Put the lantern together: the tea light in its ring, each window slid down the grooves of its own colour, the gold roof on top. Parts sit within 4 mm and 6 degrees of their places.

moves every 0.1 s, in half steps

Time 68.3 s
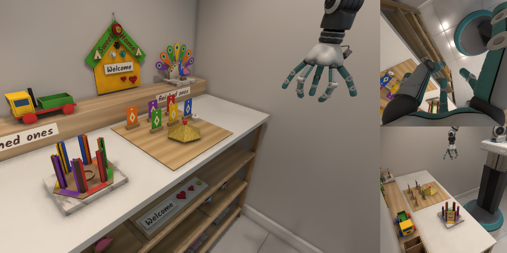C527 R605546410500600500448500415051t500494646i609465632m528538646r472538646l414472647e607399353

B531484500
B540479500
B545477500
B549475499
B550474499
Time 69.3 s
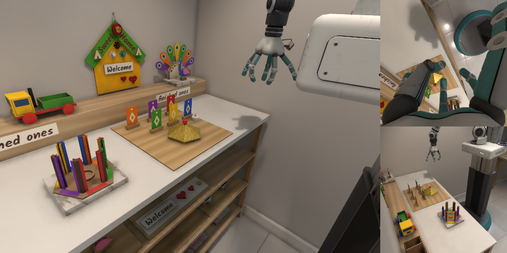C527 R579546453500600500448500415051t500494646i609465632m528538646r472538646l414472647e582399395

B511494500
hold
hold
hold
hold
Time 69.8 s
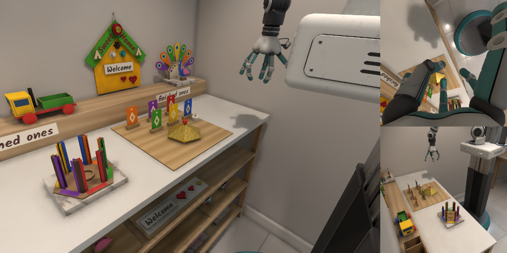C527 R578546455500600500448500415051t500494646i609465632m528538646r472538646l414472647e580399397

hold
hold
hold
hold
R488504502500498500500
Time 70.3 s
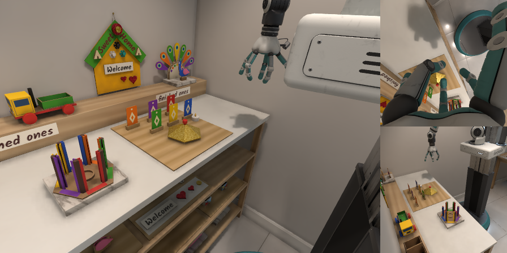C527 R578546455500600500448500415051t500494646i609465632m528538646r472538646l414472647e580399398

R472510510500494500500
R452518518500490500500
R438524525498488502500
R422532529498486502500
R412536535498482502500
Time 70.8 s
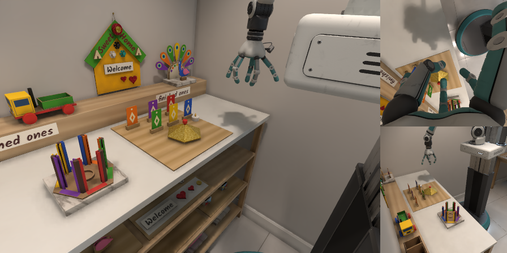C527 R564552461500600499456498410051t500494646i609465632m528538646r472538646l414472647e573406404

R406536535498480502500
R406536537498482502500
R408536537500482502500
R408538535500482502500
R408538535498482502500
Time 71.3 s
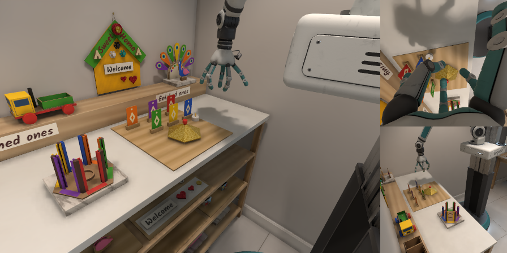C527 R539562471499600496472496404051t500494646i609465632m528538646r472538646l414472647e559420413

R410538535498482502500
R424534529500484502500
R440530521500488502500
R460524516500492502500
R476520510
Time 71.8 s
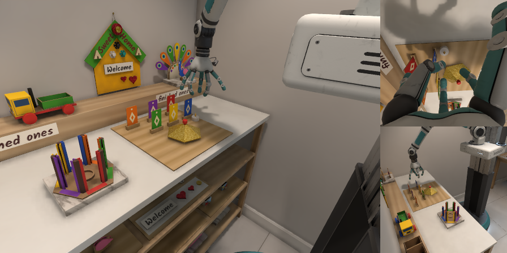C527 R520572479499600494485494401051t500494646i609465632m528538646r472538646l414472647e549435418

R490514502
R498508498
R502504498
hold
hold
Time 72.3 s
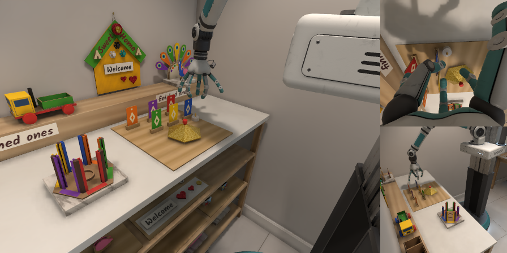C527 R519574480499600495485494401051t500494646i609465632m528538646r472538646l414472647e548437419

hold
R502504496
R502514494502502498500
R502538494
R500558496500500500500
R502566498
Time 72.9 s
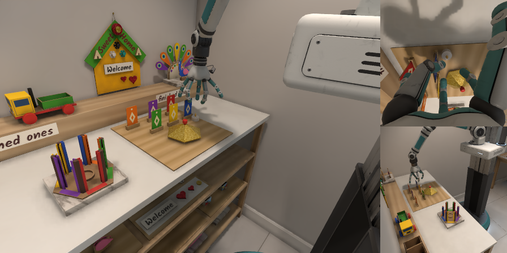C527 R519582479500600495484495401051t500494646i609465632m528538646r472538646l414472647e547443420

R502558500
R502538498
R502516498
R500502498
hold
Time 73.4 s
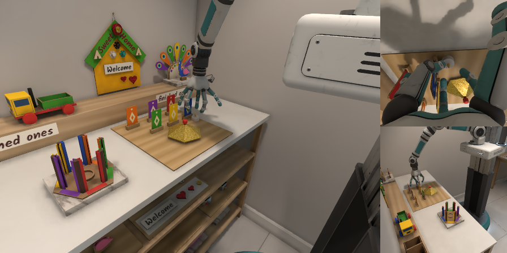C527 R519591479499600495484495401051t500494646i609465632m528538646r472538646l414472647e546450422

hold
hold
R502510498
R502522498
R502530498
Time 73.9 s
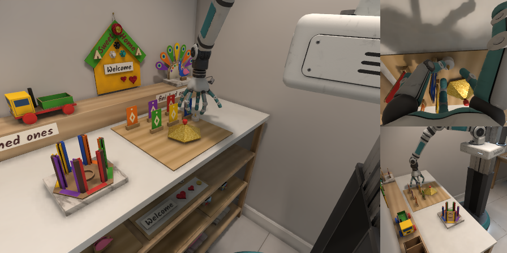C527 R519594479500600495484495401051t500494646i609465632m528538646r472538646l414472647e546453423

R500530500
R500526498
R500520498
R502512498
R502506498
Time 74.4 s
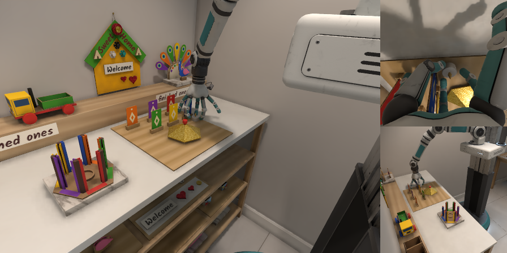C527 R519601479500600495484495401051t500494646i609465632m528538646r472538646l414472647e546459424

hold
R500500498
hold
hold
Rt500506496m498498501r502498501
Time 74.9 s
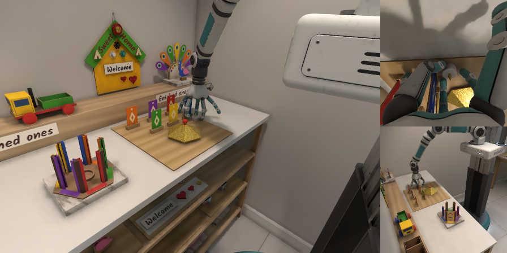C527 R519601479499600495484495401051t500494646i609465632m528538646r472538646l414472647e546459424

hold
hold
Rm498497500r502497500
Rm498497500r502497500
Rm498497500r502497500
Rm498497500r502497500
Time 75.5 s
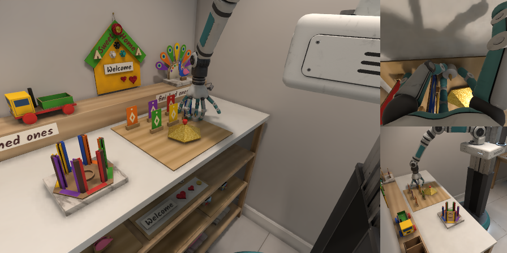C527 R519601479499600495484495401040t500500642i609465632m525534647r475534647l414472647e546459424

Rm498497500r502497500
Rm498497500r502497500
Rm497497500r503497500
Rm497497499r503497499
Rm496496499r504496499
R502496498t500499501
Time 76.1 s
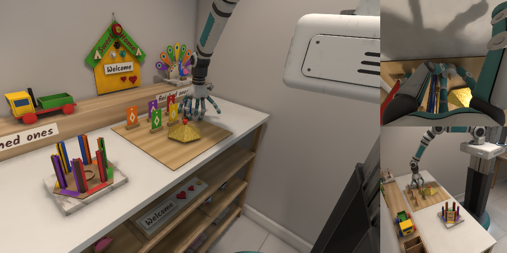C527 R519601479499600495484495401035t500499642i609465632m523531647r477531647l414472647e546459424

R502486498m495496499r505496499
R502472498
R500452498t500501499m494498498r506497498
R500432498
R500410498
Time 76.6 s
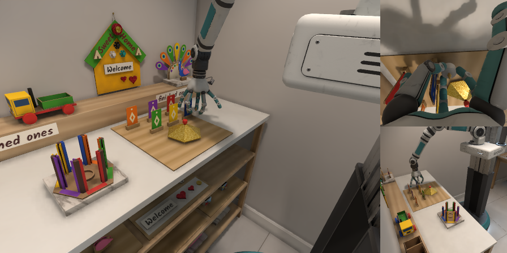C527 R519592479499600495484495401034t500498643i609465632m522529647r478529647l414472647e546451422

R500396494
R488396480
R474408460
R455434438
R443462419498502500500
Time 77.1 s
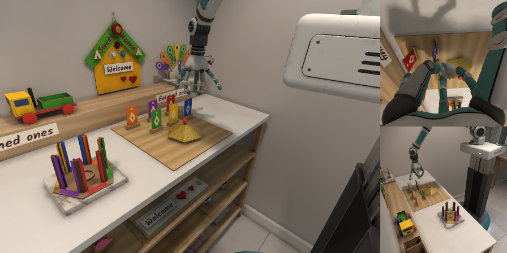C527 R513568471499600495484495401034t500498643i609465632m522529647r478529647l414472647e545429414

R437484409
R437494409
R435498409500502500500
R435498409
R435498407
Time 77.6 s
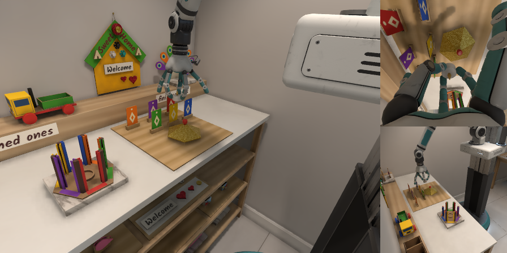C527 R496566448500600495482495402034t500498643i609465632m522529647r478529647l414472647e535422402

R437498407498502502500
R437498409
R437498411
R437498409500502500500
R435498409
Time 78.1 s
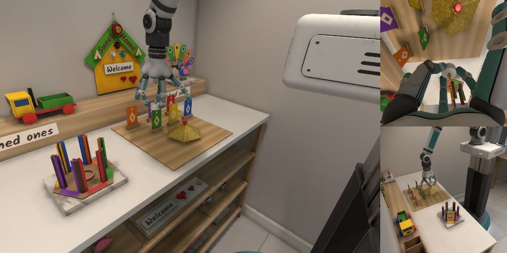C527 R478566423499600495481495402034t500498643i609465632m522529647r478529647l414472647e524420389

R437498409
R437498409
R437498411498502502500
R437498411
R437498411
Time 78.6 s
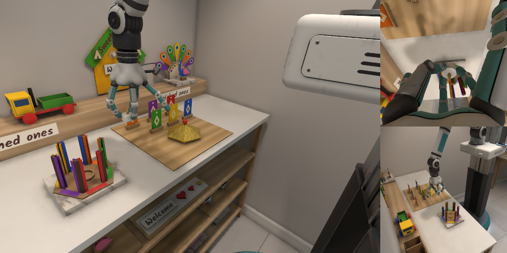C527 R460566399499600495480495402034t500498643i609465632m522529647r478529647l414472647e515421376

R437498411500502500500
R437498411
R439500413
R447502423498502502500
R459504440
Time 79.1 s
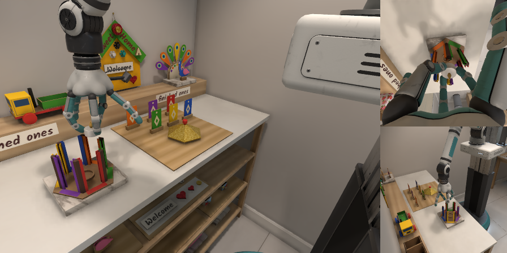C527 R443567376499600495478495403034t500498643i609465632m522529647r478529647l414472647e507425363

R472506458
R480506472
R492508486
R498506496
hold
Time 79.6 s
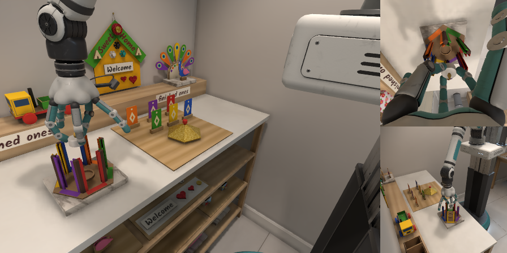C527 R438569369499600495478495403034t500498643i609465632m522529647r478529647l414472647e504429359

hold
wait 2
R504498502
R506498504
hold
hold
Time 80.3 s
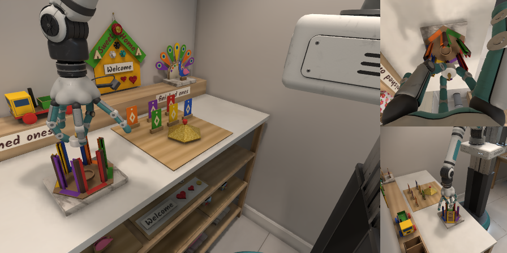C527 R438569369499600495478494403034t500498643i609465632m522529647r478529647l414472647e504429359

hold
R504510504
R506526506
R506546504
R502558502
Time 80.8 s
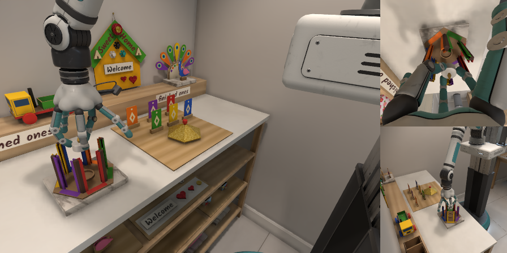C527 R439575370499600495478494403034t500498643i609465632m522529647r478529647l414472647e503433360

R502564502
R502564502
R504558500
R504546500
R502530500
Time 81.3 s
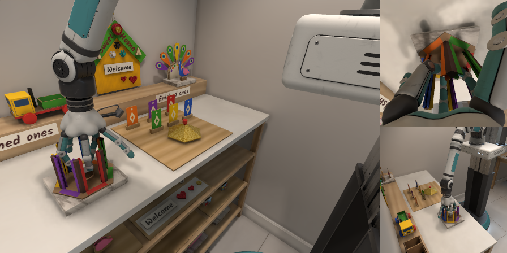C527 R439591370499600495478494403034t500498643i609465632m522529647r478529647l414472647e498445361

R502516500
R504506500
hold
hold
hold
R500500502
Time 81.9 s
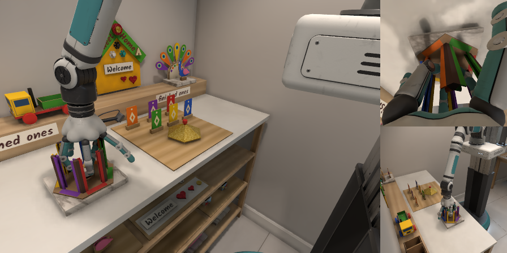C527 R439594370499600495478494403034t500498643i609465632m522529647r478529647l414472647e498448361

R500504502
R502506502
R502506500
R502504500
R502504502502500500500
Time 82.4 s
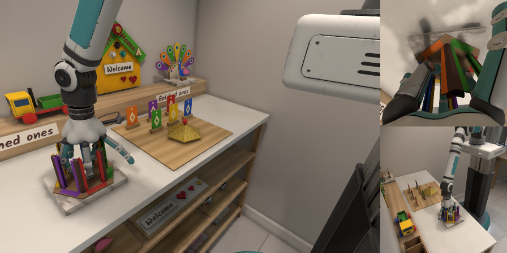C527 R438595370499600495478494403034t500498643i609465632m522530647r478529647l414472647e497449361

R504502502
hold
Rt500502499r503498500
Rt500503499
Rt500495503m502503500r498503500
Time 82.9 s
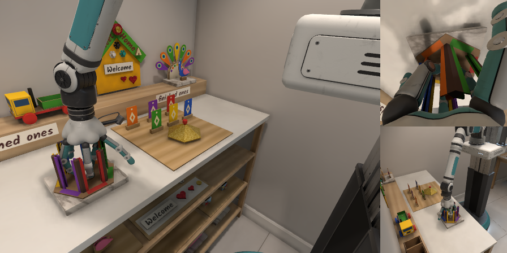C527 R439596370499600495478495403035t500499642i609465632m522530647r477530648l414472647e497449361

Rt500491505m502502500r499502499
Rt500491505m503502499r500503499l501500500
Rt500496502m503502500r499503500
R502498500t500501499m501501500r499502500l501499500
Rt500503498r499500500
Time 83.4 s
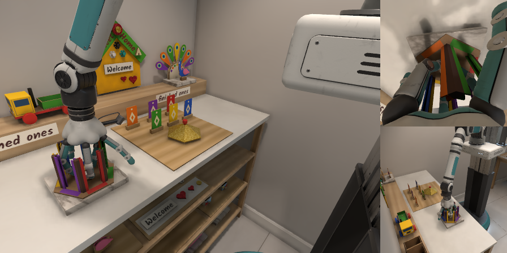C527 R439596370499600496478495403045t500492646i609465632m525533646r476533647l415472647e497450361

Rl499499500
Rl499500500
hold
Rl500501500
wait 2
R502486500
R502470500
R502448500
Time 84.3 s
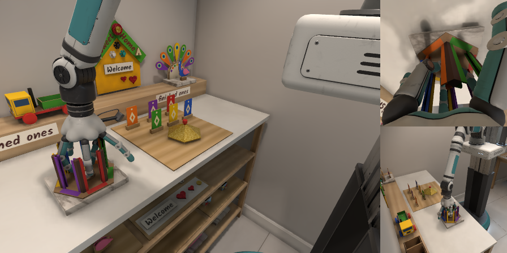C527 R438592370499600496478495403044t500493646i609465632m525533646r475533647l414472647e498447361

R502430500m500501500r500501500
R502414500
R502410500
R502428502
R504454502m500501500
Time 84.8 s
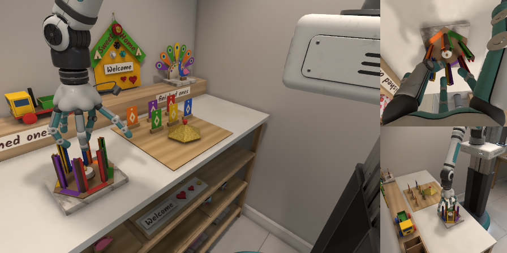C527 R439572370499600496478495403044t500493645i609465632m525534646r475534647l414472647e503432360

R502478502
R502492500r499501500
hold
hold
R504492504500504500500t500490501i504499497m499499500r502498500l473491482
R504486508500510500500t500486501m497496500r504495500
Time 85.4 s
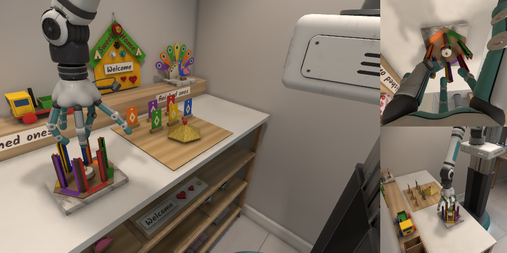C527 R439570370499600495477495403046t500492646i609465631m525535647r475534647l410471644e504430360

R506482518500518500500t500488501m495493500r506492500
R508484528500526500500m494491500r507491499l491497493
R510486540500532500500m493490500r507490500
R510490548500536500500m493490500r507490500
R509494550500540500500m493490500r506491500
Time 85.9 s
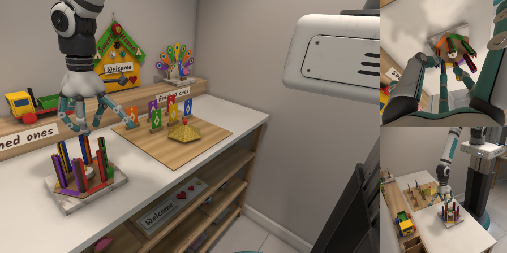C527 R440567379498600496454495412035t500480647i612464629m517523647r484522647l387463629e506427364

R509496550500540500500t500508496i500500501m496495497r504495497l502501502
R511498550502538500500t500499500m499499500r501499500l501500500
R511500550502538500500t500498500m499498500r501499500l500500499
R511502550500540498500t500504498i498500502m497495498r504495498l501500501
R509502550500540498500t500516491i496501504m491487492r509487492l503501503
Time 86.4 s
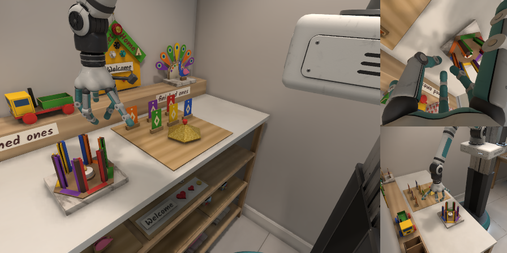C527 R442567392498600497425496434024t500481645i613464630m512517646r488517646l388464629e508428370

R509502550502540500500t500498501i500500499m500499500r500500501l499500500
R511502550502538500500m502503503
R511502550500538500500t500489506
R509502550500538500500
R509502550500540498500i501500500
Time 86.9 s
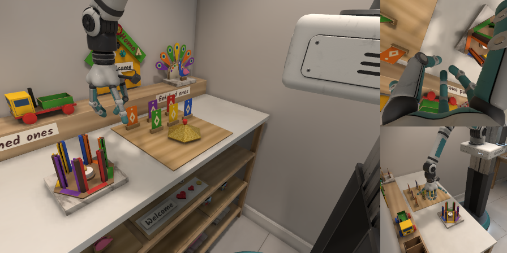C527 R444568406497600498406497466024t500480647i612464629m512516646r488516647l387463629e509431377

R511502550500540498500i500500501
R511502550500538500500i500500501
R511502550500538500500
R509502550500538500500
R509502550500540498500
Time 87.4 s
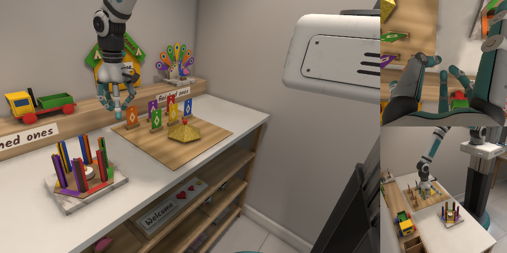C527 R446569419498600499400498502024t500480647i612464630m512516646r488516647l387463629e511435384

R511502550502540498500
R511502550502538500500i501499499
R511502550500538500500
R509502550500538500500
R509504550500540498500
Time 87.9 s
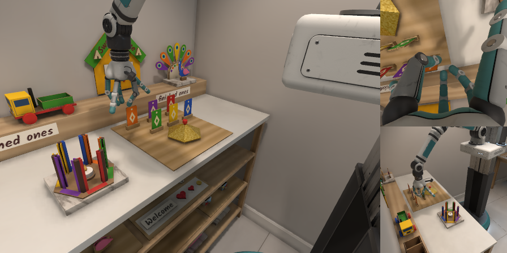C527 R448570432499600500407499537024t500480647i612463630m512516646r488516647l387463629e512439390

R510504548500540498500
R511504550500538500500
R510506548500536500500
R510508542500526500500
R508508532500514500500
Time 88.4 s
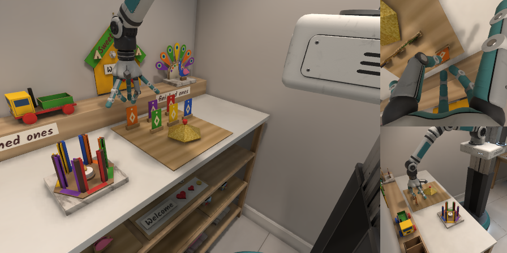C527 R450573445500600499424500565024t500480647i613463629m512516646r488516647l387463629e514447396

R506510518
R504510506
R502508500
hold
R502500500
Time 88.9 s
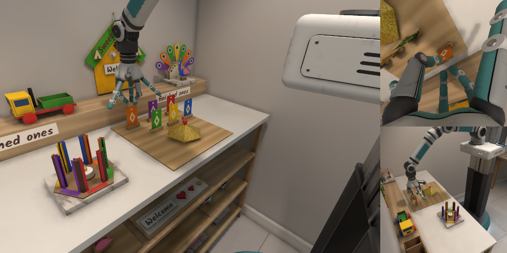C527 R451575448500600499426500567024t500480647i613463629m512516646r488516647l387463629e514450397

hold
hold
R500514498500502500500t500502500m499499500r501498500
R500530496t500506500m497496500r503495500
R500534496
R502524500t500506500m497496500r504495500
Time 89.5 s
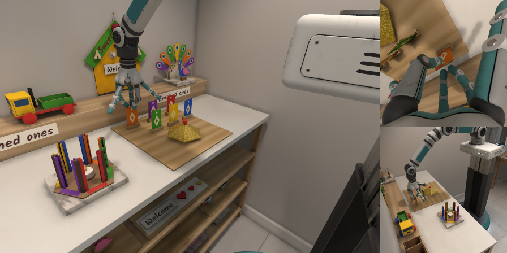C527 R451580447500600499426501568017t500484647i613463629m510514647r490513647l387463629e513454398

R502516500t500506500m497496500r504495500
R502510500t500506500m497496500r504495500
Rt500506500m497496500r504495499
Rt500506499m496495499r505494501
Rt500502500m496495500
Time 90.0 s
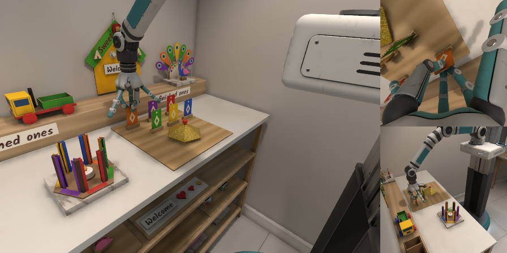C527 R450583447500600499426501568004t500492648i613463629m507509648r494508649l387463629e513456398

Rt500500499m495494501r502499498
Rt500506497m496496497r505494495
Rt500511494i497501503m494494493r507491492l503501503
Rt500514492i494502506m493492491r509489492l507502506
R504488500i493503507l507502506
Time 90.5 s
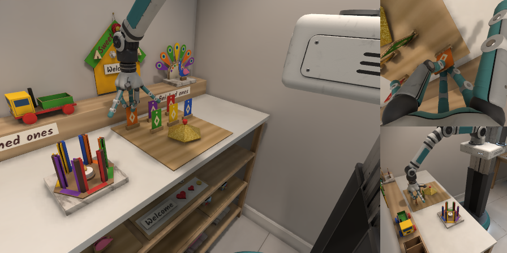C527 R450583447500600499426500568001t500493647i610464631m507507648r494507648l390464632e513456398

R504478500502502500500i493503506l507502506
R502462496502504500500t500511493i493502505l506502505
R500450488500508500500i495502504l506502505
R496444466500518502500
R495448442500530502500
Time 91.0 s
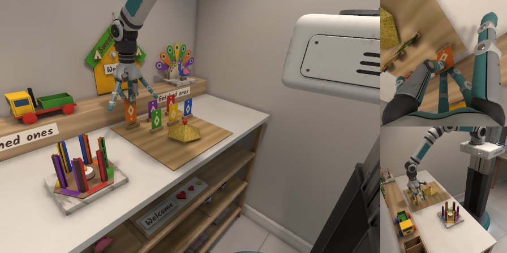C527 R450573444499600500431499573001t500493647i599468640m507507647r495507648l399467639e514446395

R493456424500536500500
R491462418502536500500i499500500m492492494r509488492
R489468418502536500500
R491468418500536502500
R491470418500536502500i496501502
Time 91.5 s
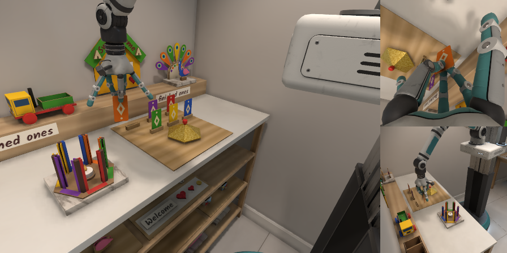C527 R447564423499600502459498591001t500493647i599468640m507507648r495507649l400467640e513431384

R491470418500536500500i495502503
R491472418500536500500
R491470418502536500500i495501502
R491470418502536500500
R491470418500536500500i497501501m493493494
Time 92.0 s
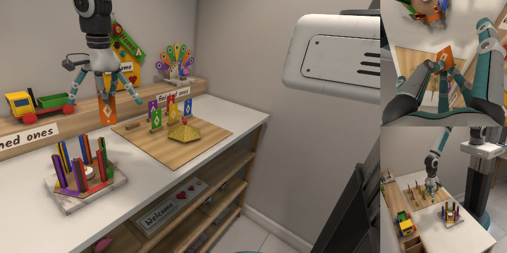C527 R444556401500600504492496600001t500493647i592470644m507507648r495507649l400467640e512422371

R491472418500536500500i497501501r509488491
R491474418500536500500
R493478428500530500500
R493484442500522500500
R496494460500512500500
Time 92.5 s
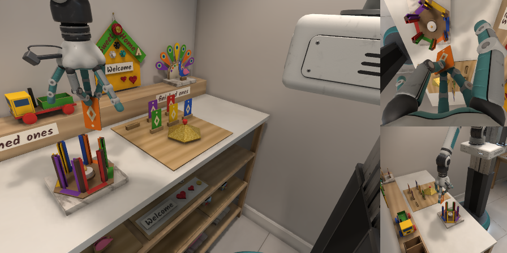C527 R441550381501600505520495598001t500493647i589471645m507508647r495507648l400467640e512417360

R500500474
R502504488
R502504498
hold
hold
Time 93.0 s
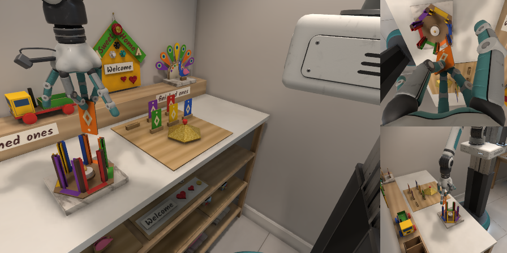C527 R440551377501600505522495597001t500493647i589471645m507508647r495507648l400467640e511418359

hold
R504504500500500496500
R504508502500498492500
R504508502
R502506502t501511494m493494495r510487491
R504506500
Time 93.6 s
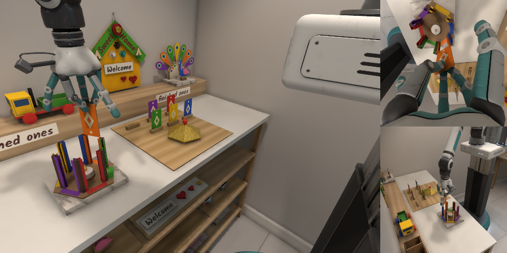C527 R440553377505600505521494598001t500493647i589471645m507508647r495507648l400467640e510420359

R504506500m493492493r510487490
R502510500
R502512500
hold
hold
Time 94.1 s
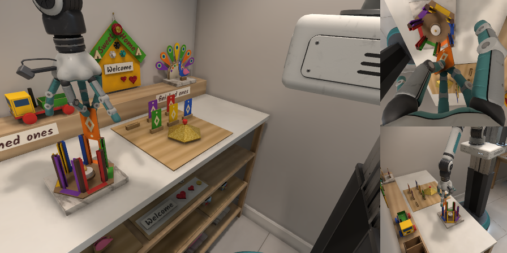C527 R440556377505600505521494598001t500493647i589471645m507507647r495507648l400467640e509422359

hold
R502514502
R502534502
R504554502500498498500
R502564500
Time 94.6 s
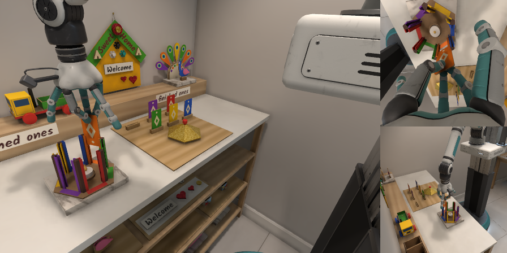C527 R440563378505600505520494598001t500493647i589471645m507507647r495507648l400467640e506426360

R502570500
R504566502
R504548502
R504526500
R502510500
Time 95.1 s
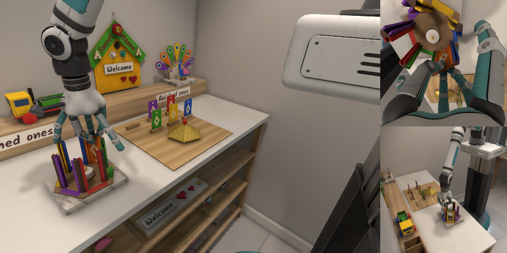C527 R440578378506600505520494598001t500493647i589471645m507507647r495506648l400467640e501437361

hold
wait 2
Rt500506497m496496497r505493496
R504500502t500501500m500499500r500499500
Rt500499500m500501500r500501499
Rm501501500r500501499
